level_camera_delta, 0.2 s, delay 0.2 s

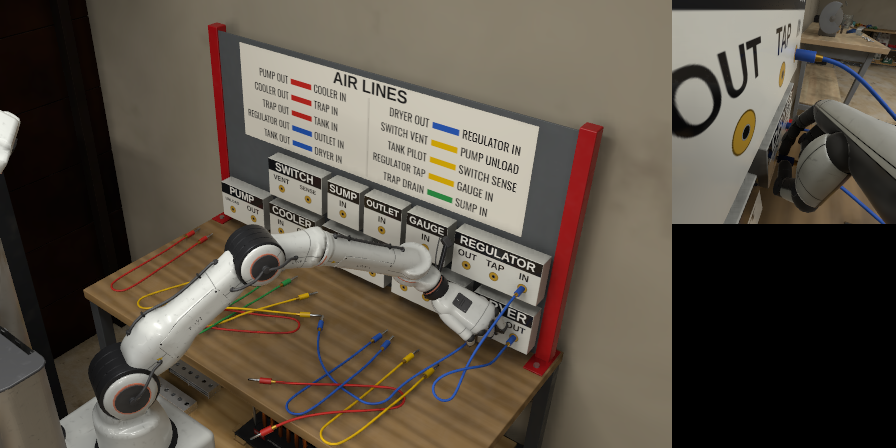R 372 1189 1409, 32 87 37, 75 0 -66, 0, tips 21 50 153, 29 78 158, 9 64 89, -14 61 79, -32 60 72. Base. Camera 1251, 0 53 85, 100 0 0

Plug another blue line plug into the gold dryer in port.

R501501502500499500506t500495500i499507500m500500501r500500500l501499500 B500500500
